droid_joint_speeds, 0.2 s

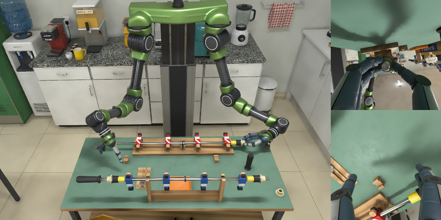R joints 27 18 98 43 -102 110, 559 -378 941, 7 1 -100, -56 -83 -5, 126, tips 0 -75 145, 12 73 147, -12 73 147. L joints 53 16 70 82 -103 148, 438 384 913, 0 -93 -37, 96 -10 25, 17, tips 0 20 145, 12 -15 147, -12 -14 146. Torso joints 654. Base. Camera 1513 -24 2022, -78 -4 -62, -2 100 -3

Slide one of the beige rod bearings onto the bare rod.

[0.00, 0.00, 0.00, 0.00, 0.00, 0.00, 0.10, 0.000, 0.057, 0.002, 0.000, -0.047, -0.002, 0.000, -0.050, -0.002, 0.00, 0.00, 0.00, 0.00, 0.00, 0.00, 0.98, 0.000, 0.031, 0.011, 0.000, -0.027, 0.013, 0.000, -0.030, 0.011, 0.000, 0.000, 0.000, 0.00]
